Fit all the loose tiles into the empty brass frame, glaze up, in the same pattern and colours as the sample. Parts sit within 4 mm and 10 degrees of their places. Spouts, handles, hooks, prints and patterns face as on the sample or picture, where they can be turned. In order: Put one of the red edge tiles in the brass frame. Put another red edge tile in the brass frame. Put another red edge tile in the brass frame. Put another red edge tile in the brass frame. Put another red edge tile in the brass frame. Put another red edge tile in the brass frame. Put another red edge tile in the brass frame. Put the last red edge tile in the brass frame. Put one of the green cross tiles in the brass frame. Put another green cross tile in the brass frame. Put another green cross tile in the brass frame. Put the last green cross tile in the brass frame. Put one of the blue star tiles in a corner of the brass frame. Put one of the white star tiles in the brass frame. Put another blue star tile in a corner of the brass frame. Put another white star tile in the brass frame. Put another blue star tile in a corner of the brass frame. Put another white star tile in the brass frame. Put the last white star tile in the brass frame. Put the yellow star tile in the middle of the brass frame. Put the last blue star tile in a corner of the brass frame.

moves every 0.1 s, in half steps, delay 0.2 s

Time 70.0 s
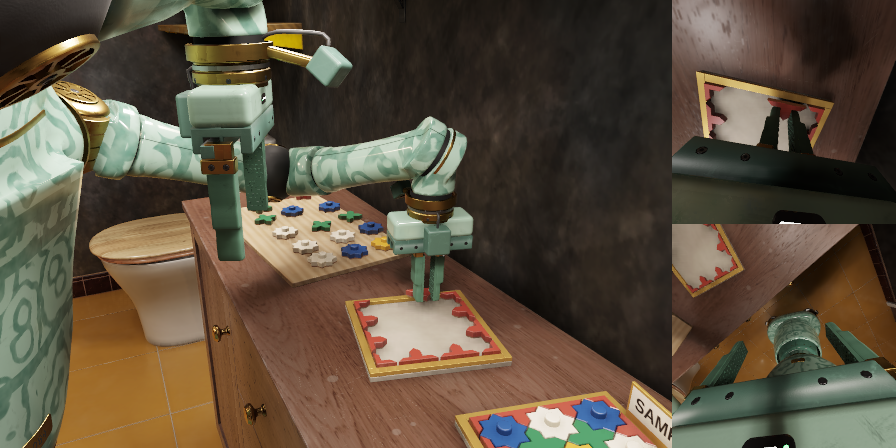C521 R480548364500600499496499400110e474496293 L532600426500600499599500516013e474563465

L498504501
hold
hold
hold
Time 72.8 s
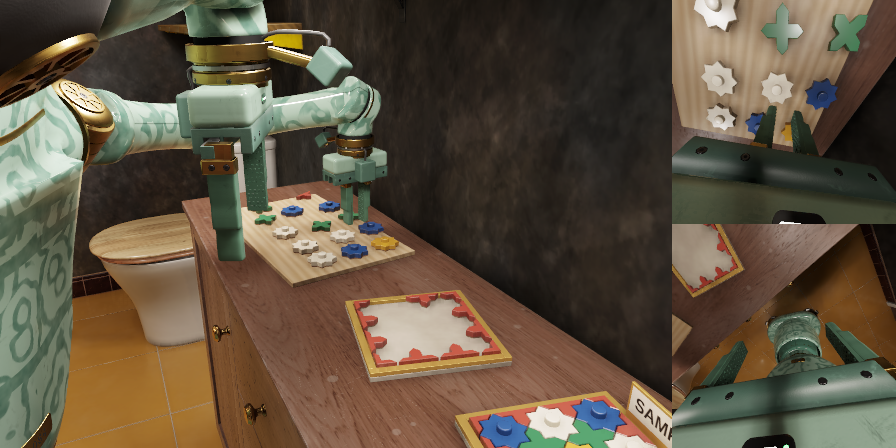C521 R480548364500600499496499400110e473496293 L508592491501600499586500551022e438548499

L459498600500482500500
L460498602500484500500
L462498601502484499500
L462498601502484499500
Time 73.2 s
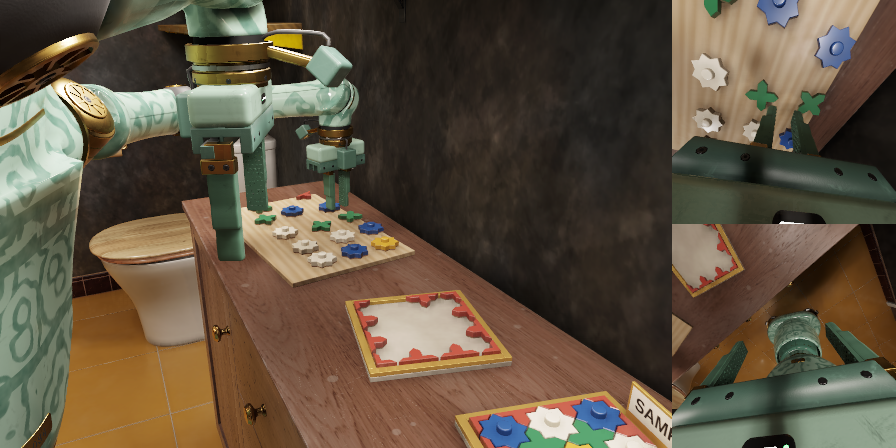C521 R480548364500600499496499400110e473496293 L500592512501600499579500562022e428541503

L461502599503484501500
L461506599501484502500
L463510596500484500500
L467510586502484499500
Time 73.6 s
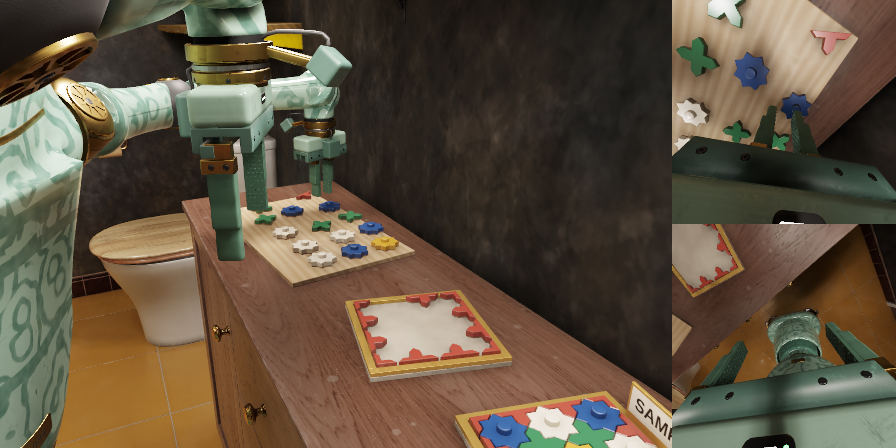C521 R480548364500600499496499400110e473496293 L491593537501600500570500572022e426539504

L473512569503486501500
L482512548503488501500
L491510528503492501500
L495504512502496499500
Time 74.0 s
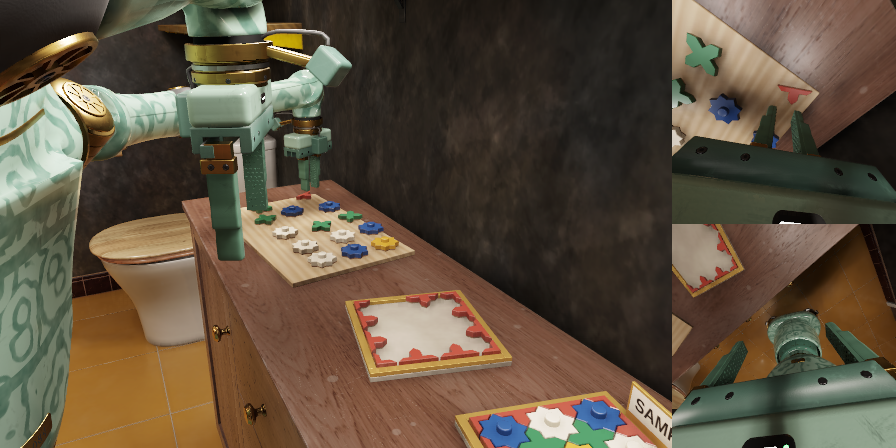C521 R480548364500600499496499400110e473496293 L485596552501600500562499578022e432543502

L498502504500498500500
hold
hold
hold
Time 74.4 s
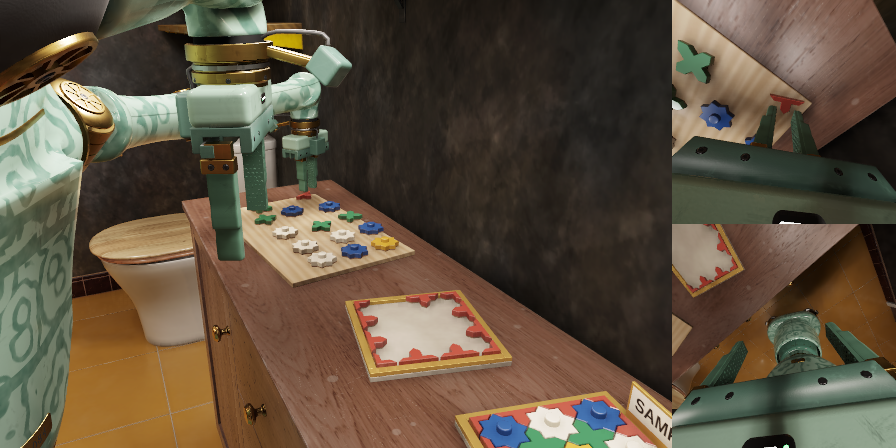C521 R480548364500600499496499400110e473496293 L484597554501600500560499580022e433543502

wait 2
L500506500
L500512500
L502518499
L500520500
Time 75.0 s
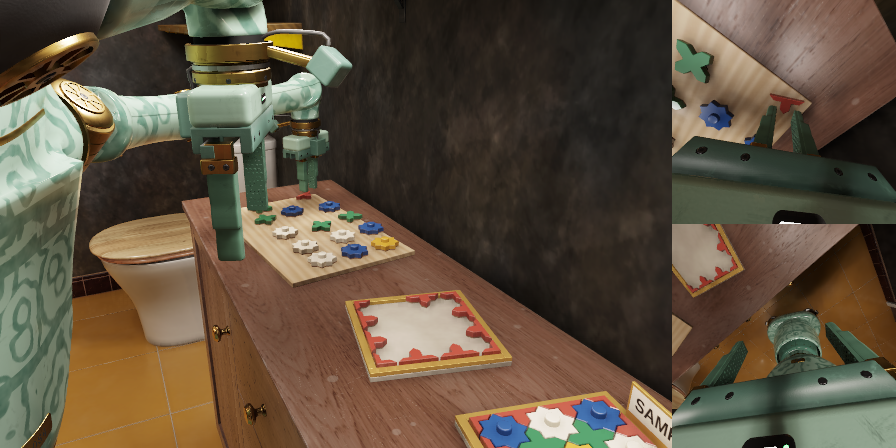C521 R480548364500600499496499400110e473496293 L484598554501600500560499580022e434544502

L500516500
L497510499
hold
hold
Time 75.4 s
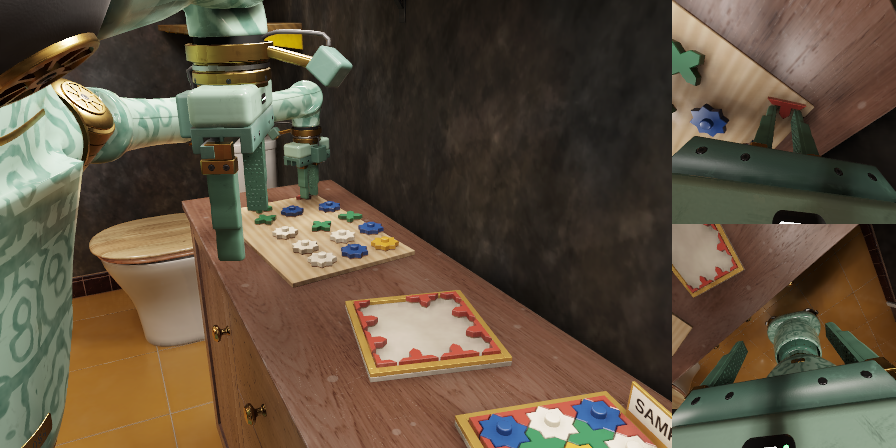C521 R480548364500600499496499400110e473496293 L485602554501600500560499580022e434545501

hold
L500500500500500500478
hold
hold
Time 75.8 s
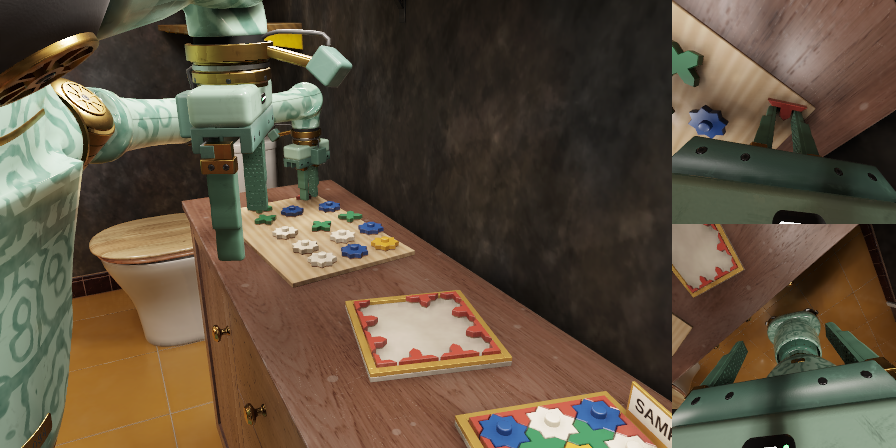C521 R480548364500600499496499400110e473496293 L485602554501600500560499580019e434545501

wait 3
L500492500
L499482498
L500468496
L501460490500504500500
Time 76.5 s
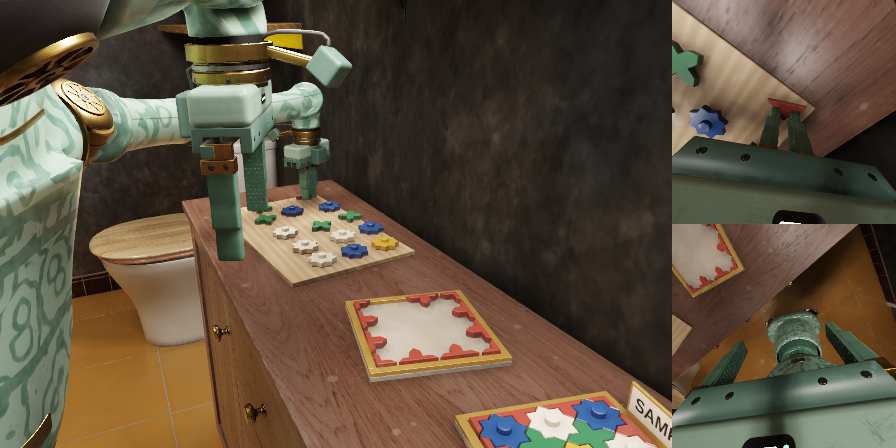C521 R480548364500600499496499400110e473496293 L485601554501600500560499580013e434545501

L508466470500508500500
L514478445500512500500
L521488421500516500500
L526496402499516498500
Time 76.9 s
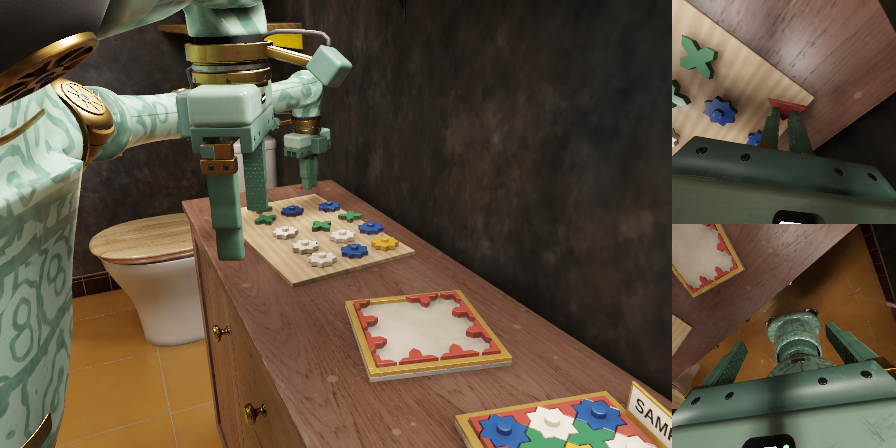C521 R480548364500600499496499400110e473496293 L486594550501600501563499577013e428541503

L525500393497516499500
L526500390496516500500
L529500391497518499500
L529500391497518499500
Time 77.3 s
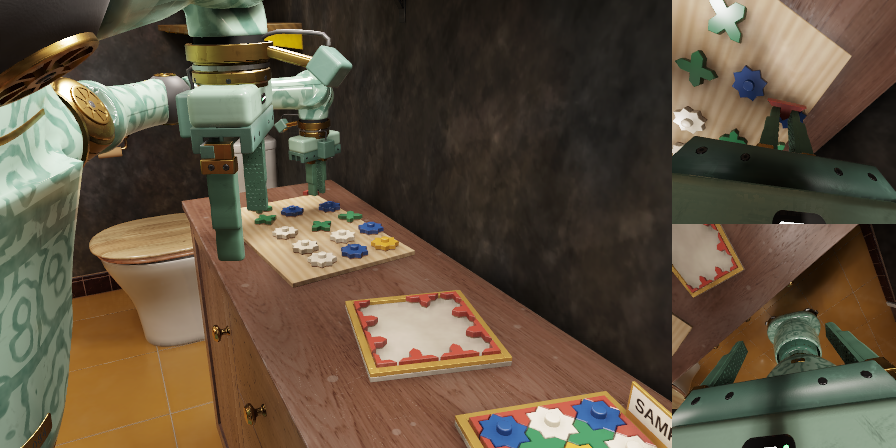C521 R480548364500600499496499400110e473496293 L491593529501600501572498569013e422535505

L529500391498518501500
L530500392498516501500
L530500392499516498500
L528500393499518498500
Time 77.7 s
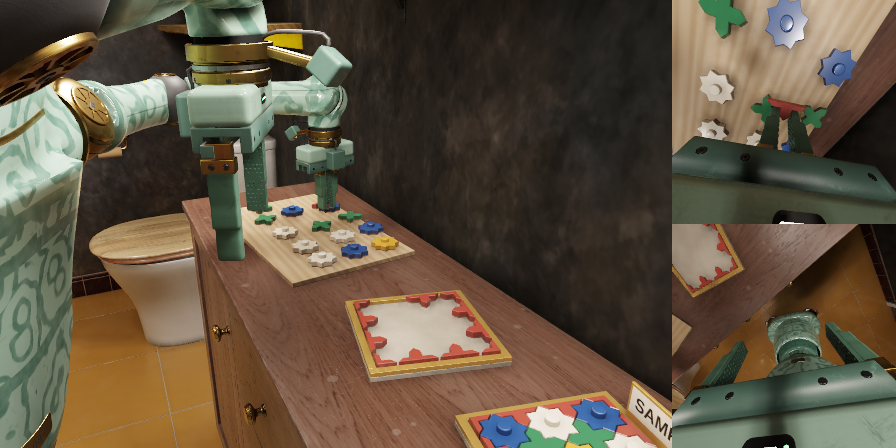C521 R480548364500600499496499400110e473496293 L497593506501600500580499560013e425539504

L528500393498518501500
L530500392498516501500
L530500392500516500500
L528498393500516500500
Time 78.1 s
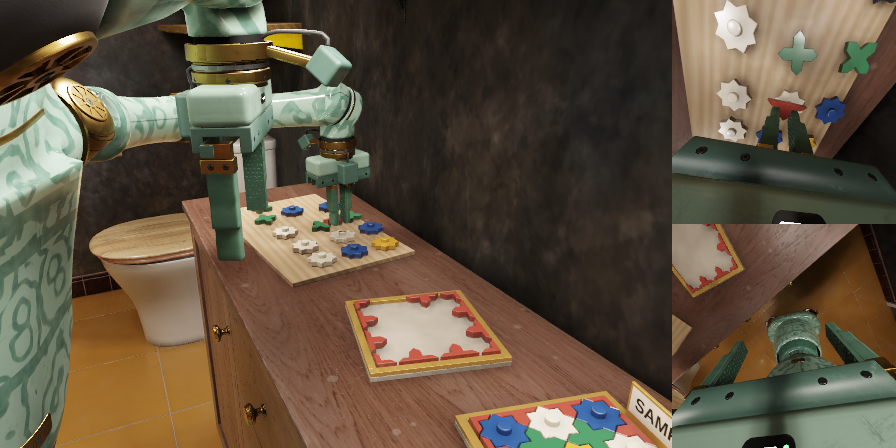C521 R480548364500600499496499400110e473496293 L503594483501600500587499549013e434548501

L528498393500518500500
L528500393499518498500
L528500393499516498500
L528500393500516500500
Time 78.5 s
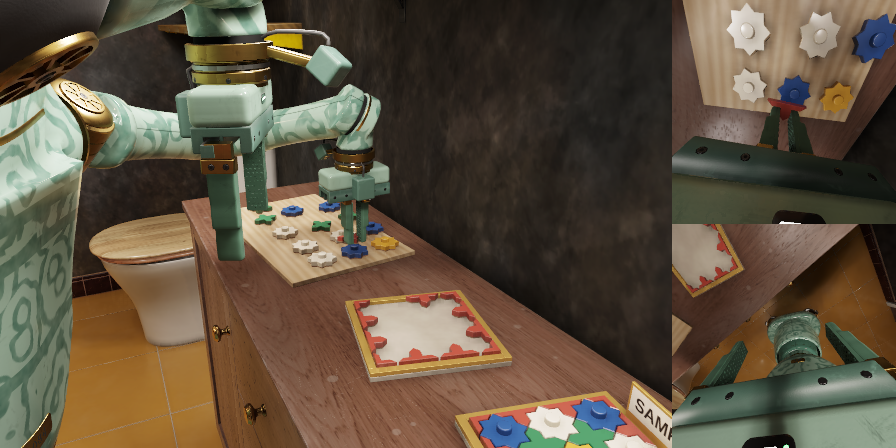C521 R480548364500600499496499400110e473496293 L510593461501600500593499538013e448555493

L527504396500516500500
L527510399498516501500
L522514411497516499500
L518514427499516498500
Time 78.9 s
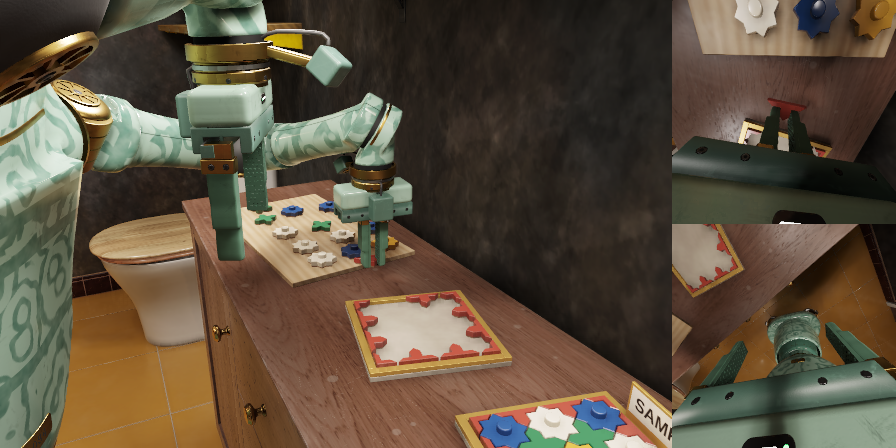C521 R480548364500600499496499400110e473496293 L515594441501600500596499528013e459558484

L512512449499512498500
L506510471500508500500e513518474
L502508487
L500506496500502500500
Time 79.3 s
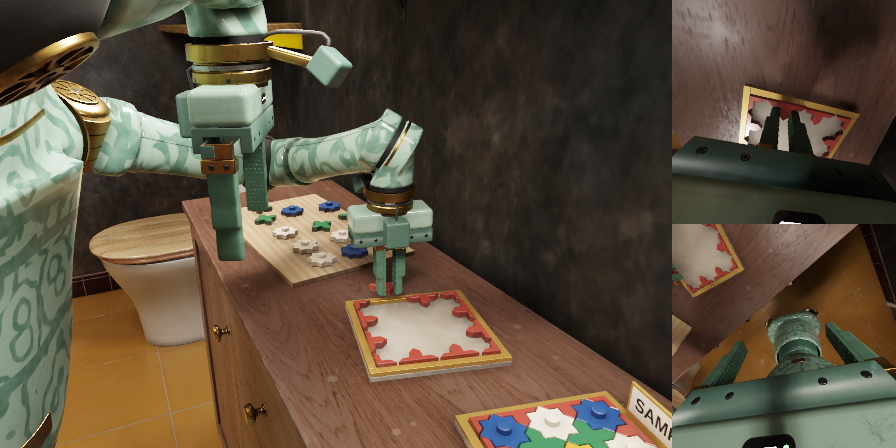C521 R480548364500600499496499400110e473496293 L519597425501600499598499517013e468561474

hold
hold
hold
hold
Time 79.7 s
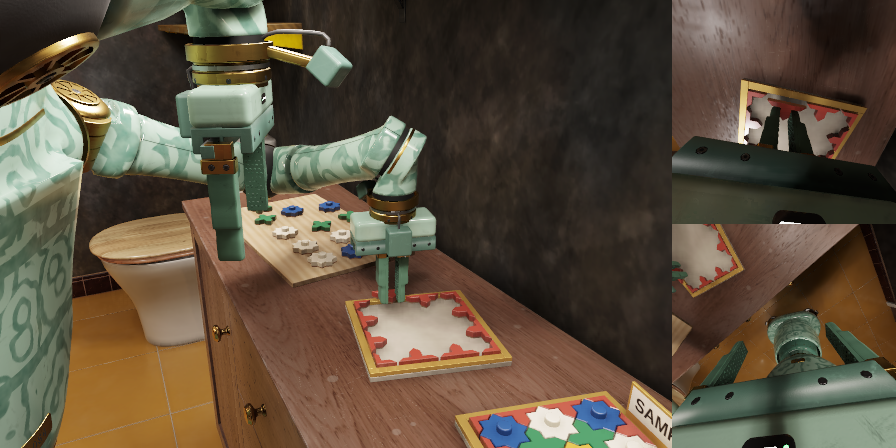C521 R480548364500600499496499400110e473496293 L519599423501600499599500515013e468563472

hold
L499500503
L499502503
L499506503
L498510501
L499512498
L499512498
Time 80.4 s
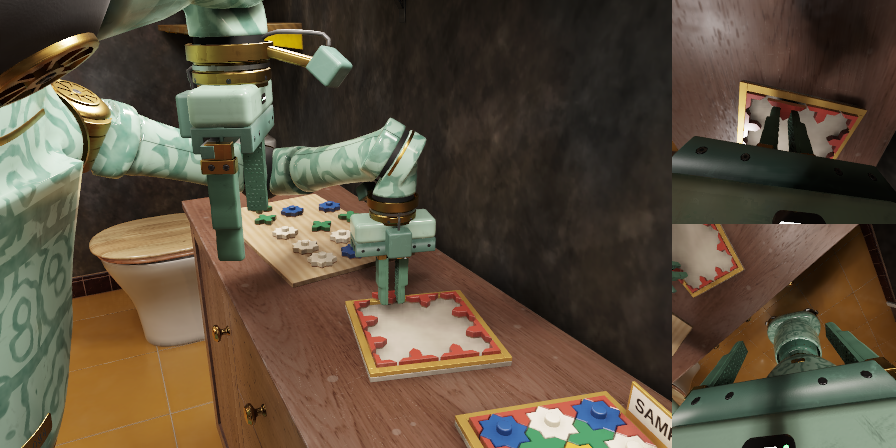C521 R480548364500600499496499400110e473496293 L519600424501600499599500516013e468564472

L498508501
L498504501
hold
hold
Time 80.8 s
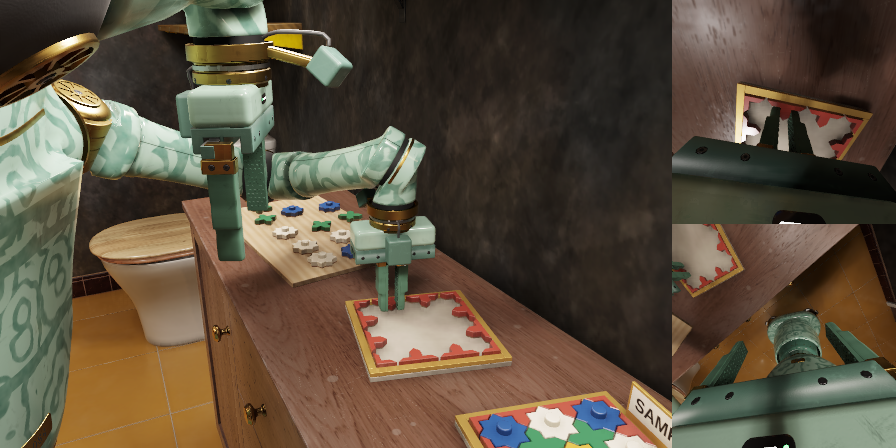C521 R480548364500600499496499400110e473496293 L519602424501600499599500515013e467565472

L500500500500500500510
L500500500500500500509
L498498501
L497488499
L498478501
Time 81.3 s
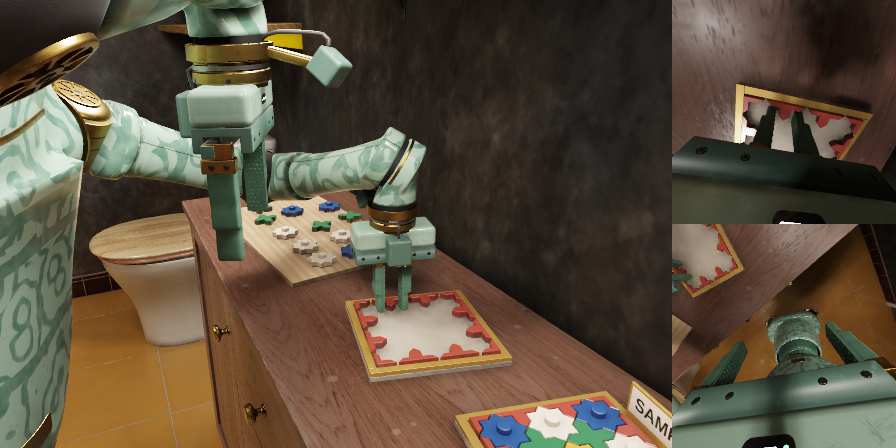C521 R480548364500600499496499400110e473496293 L519602424501600499599500515022e467565472

L498464504
L493454508500498500500
L481460527499494498500
L469474550500490500500
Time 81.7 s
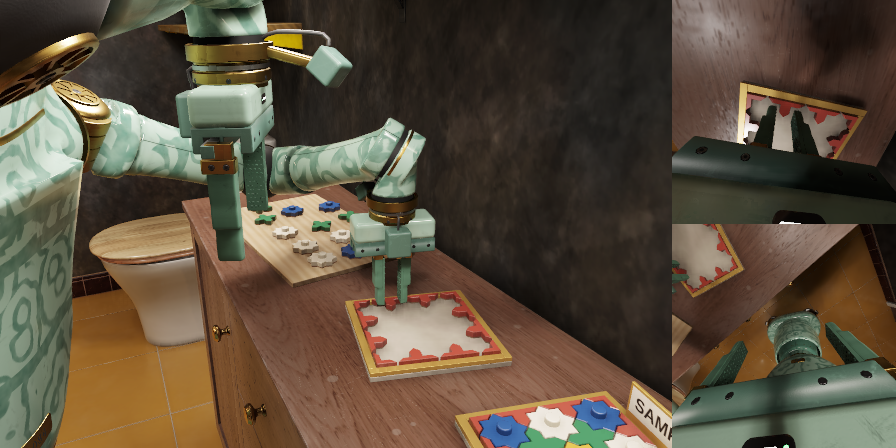C521 R480548364500600499496499400110e473496293 L519597424501600499599499516022e468560474

L456488572500488500500
L447494584500488500500e430490566
L442498592498488501500
L442500594499488503500
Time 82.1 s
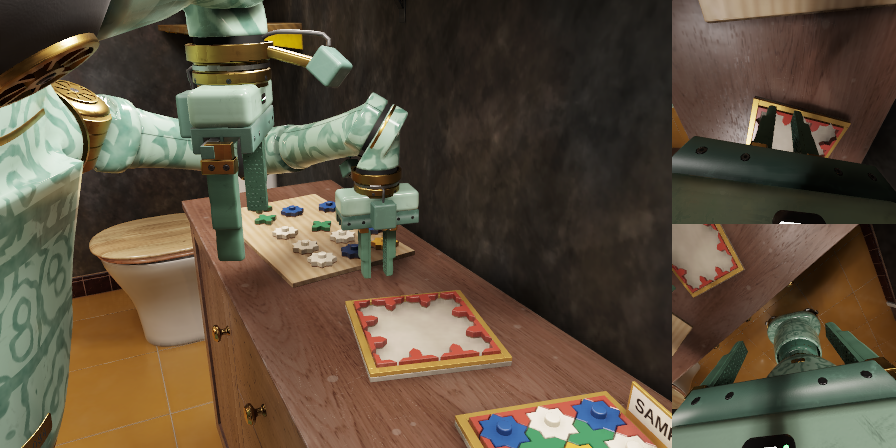C521 R480548364500600499496499400110e473496293 L512592436502600499597499523022e458556486

L442500594501490502500
L442498594500490500500
L442498594500488500500
L440500595501488502500
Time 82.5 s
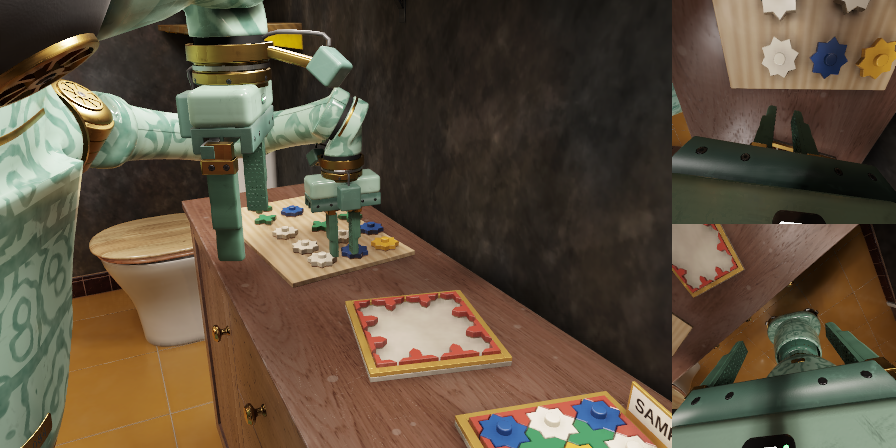C521 R480548364500600499496499400110e473496293 L500592456502600499595499531022e438550499

L440498595501488502500
L442496594500488500500
L442496594500488500500
L441500597500488500500
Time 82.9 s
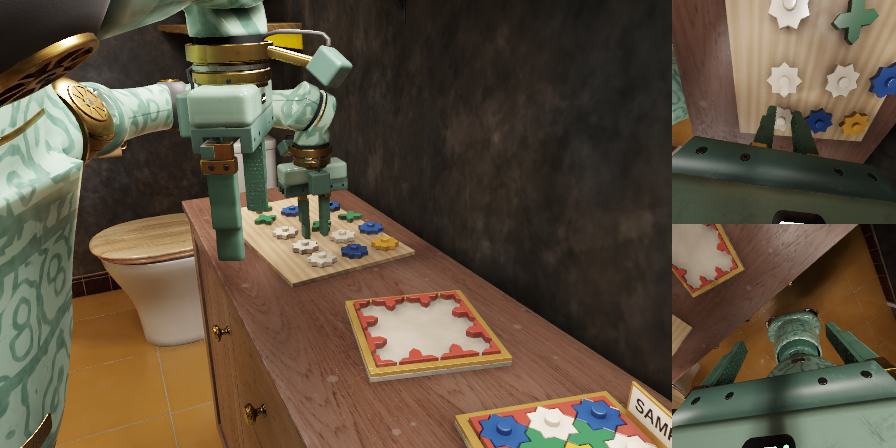C521 R480548364500600499496499400110e473496293 L488592476501600499592499539022e418529505

L442504594500488500500
L442506592500488500500
L447510584500488500500
L452512577500488500500
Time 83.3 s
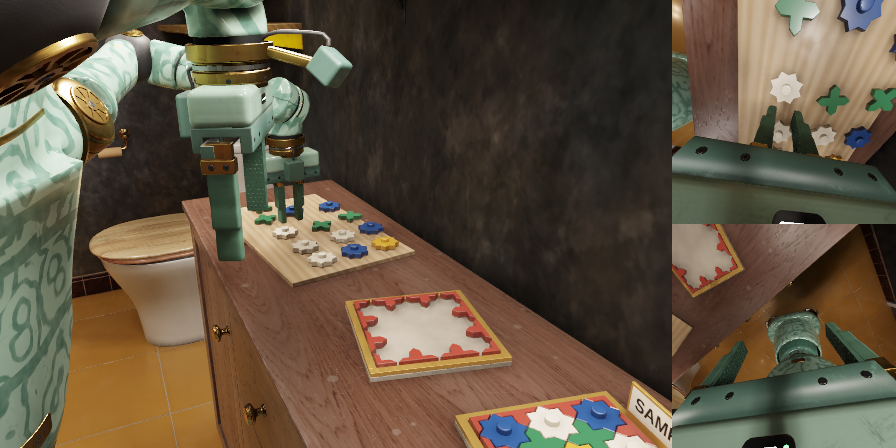C521 R480548364500600499496499400110e473496293 L476593496501600499588499547022e405513502

L464512558501490502500e479496496
L476510537501492502500
L486506520
L493504508502498499500
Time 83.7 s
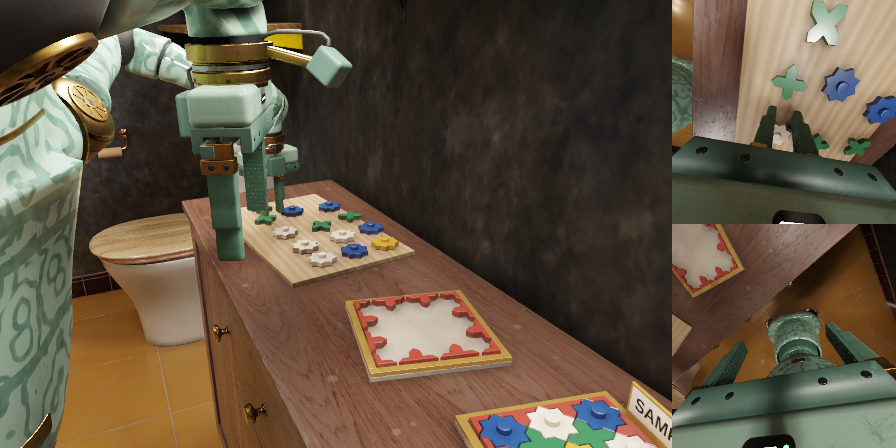C521 R480548364500600499496499400110e473496293 L467596511501600499585500553022e400511501

hold
hold
hold
hold
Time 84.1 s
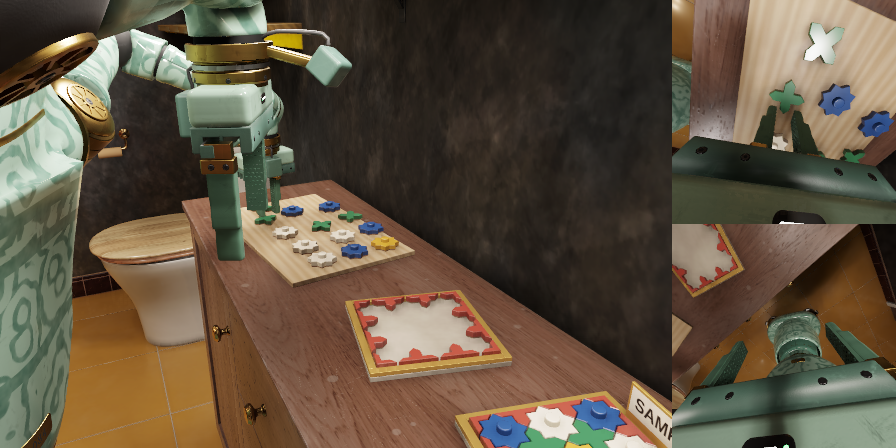C521 R480548364500600499496499400110e473496293 L466597513501600500584499555022e400511501

L499506498
L499512498
L499518498
L500520500
L500516500
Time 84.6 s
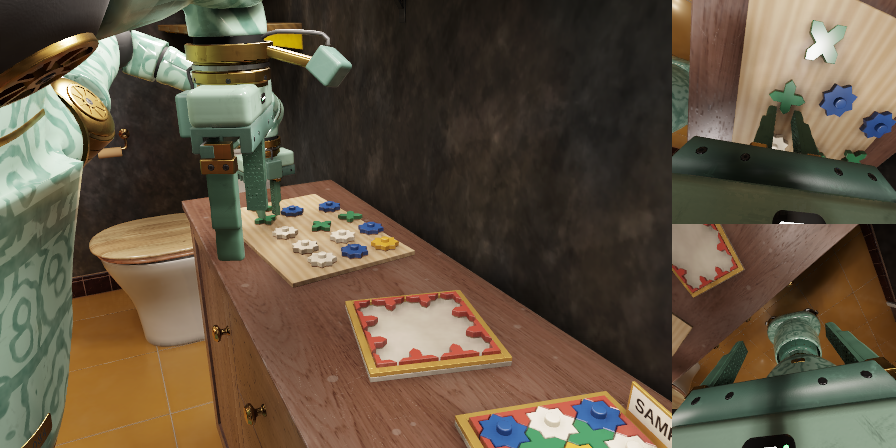C521 R480548364500600499496499400110e473496293 L466598513502600500584499555022e400511501

L500510500
L497506499
hold
hold
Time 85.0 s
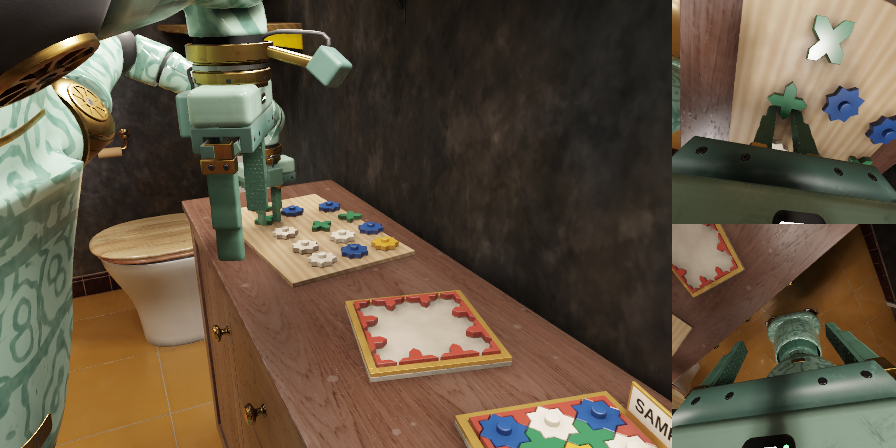C521 R480548364500600499496499400110e473496293 L466602513501600500584499555022e402513502

L500498500
L500498500500500500478
hold
hold
hold
